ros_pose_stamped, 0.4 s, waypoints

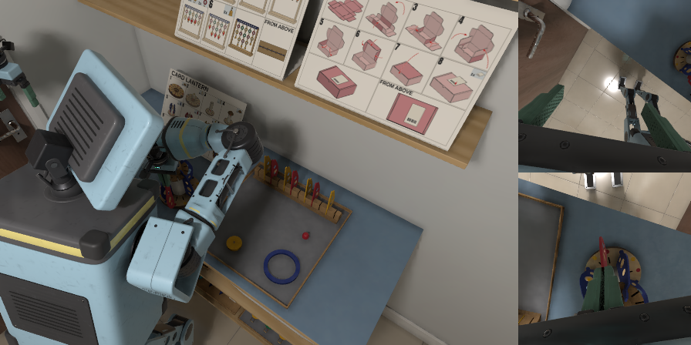R 386 -21 180, 0 0 -100, -15 99 0, 3. L 377 414 462, 0 1 -100, 0 -100 -1, 110. Base. Camera -287 -538 1157, 63 17 -76, 26 -97 0
right_pose: {position: {x: 0.3859, y: -0.0207, z: 0.1802}, orientation: {x: 0.076, y: -0.997, z: -0.001, w: 0.001}}
right_gripper: {position: 0.0026}
left_pose: {position: {x: 0.3772, y: 0.4142, z: 0.4622}, orientation: {x: -1.000, y: -0.001, z: 0.002, w: 0.005}}
left_gripper: {position: 0.1100}
base: {forward: 0.0000, left: 0.0000, turn_left: 0.000}

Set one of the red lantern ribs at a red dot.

right_pose: {position: {x: 0.4021, y: -0.0187, z: 0.1730}, orientation: {x: 0.076, y: -0.997, z: 0.003, w: -0.002}}
right_gripper: {position: 0.0000}
left_pose: {position: {x: 0.3768, y: 0.4141, z: 0.4628}, orientation: {x: -1.000, y: -0.001, z: 0.001, w: 0.005}}
base: {forward: 0.0000, left: -0.0001, turn_left: 0.000}
